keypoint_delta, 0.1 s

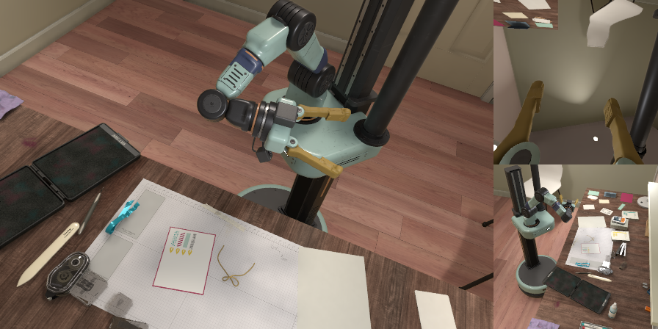R 215 450 448, 98 7 -19, 21 -25 95, 100. Camera 700, 9 76 64, 99 -12 0

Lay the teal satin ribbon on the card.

R483500508496499522492527445
